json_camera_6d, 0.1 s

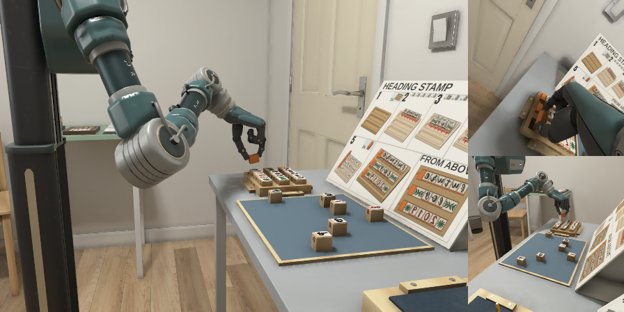R 50 -6 972, 15 96 24, 96 -20 19, 11, tips 15 29 124, 15 64 125, 7 45 62, -10 43 56, -22 42 51. Base. Camera 263, 0 -98 -20
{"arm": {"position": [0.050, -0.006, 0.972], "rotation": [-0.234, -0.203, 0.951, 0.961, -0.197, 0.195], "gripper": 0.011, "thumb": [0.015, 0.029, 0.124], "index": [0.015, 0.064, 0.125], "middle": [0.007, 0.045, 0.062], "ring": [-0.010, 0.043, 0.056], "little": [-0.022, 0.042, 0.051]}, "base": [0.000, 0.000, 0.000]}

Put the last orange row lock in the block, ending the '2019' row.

{"arm": {"position": [0.046, -0.003, 0.979], "rotation": [-0.216, -0.202, 0.955, 0.964, -0.199, 0.176], "gripper": 0.000, "thumb": [0.016, 0.049, 0.118], "index": [0.018, 0.046, 0.118], "middle": [0.007, 0.045, 0.063], "ring": [-0.010, 0.044, 0.055], "little": [-0.022, 0.042, 0.051]}, "base": [0.000, 0.000, 0.000]}
